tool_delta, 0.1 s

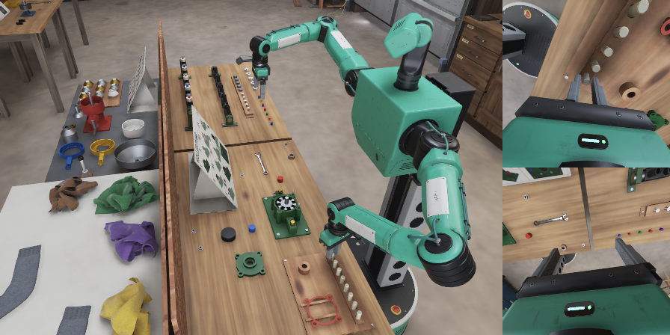R 42 789 1567, 0 100 0, -22 0 98, 110. L 288 1035 831, 0 100 0, -83 0 -56, 22. Base. Camera 1083, 0 62 78, 100 -1 0

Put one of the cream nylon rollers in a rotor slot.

R500500500500500500500 L500500500500500500478
